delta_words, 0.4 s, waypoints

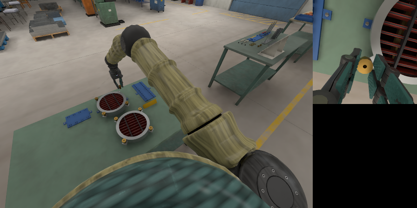R -325 658 787, 2 100 -1, -84 1 -54, 24. Base. Camera 778, 0 76 65, 100 0 0

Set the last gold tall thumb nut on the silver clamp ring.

R left 30 down 25 away 5 ccw 11 tipleft 1 close 24 B500500500
